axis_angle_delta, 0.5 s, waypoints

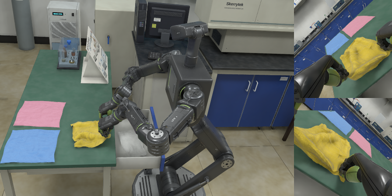R 449 -45 814, 0 0 -100, 100 3 0, 0, tips 17 48 123, 23 56 124, 6 45 123, -10 40 59, -21 40 54. L 451 155 886, 1 -1 -100, -99 12 -1, 0, tips 14 -42 124, 26 -46 124, 7 -47 126, -10 -43 56, -22 -42 51. Base. Camera 479 1369 1918, -15 -82 -55, -99 12 9

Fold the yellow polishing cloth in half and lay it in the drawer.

right position: 0.3 0.0 -0.2; rotation: -0.46 0.40 0.79 0.5; thumb: 0.2 2.4 -1.2; index: -0.2 -0.9 -0.4; middle: -0.1 -0.8 -0.5; ring: 0.0 0.3 -0.4; little: 0.0 0.2 -0.3
left position: 0.0 0.0 -0.1; rotation: 0.05 0.15 -0.99 0.2; thumb: 0.5 -2.8 -1.4; index: -0.7 1.3 -0.6; middle: -0.3 1.4 -0.9; ring: 0.0 0.0 0.0; little: 0.1 0.0 0.1
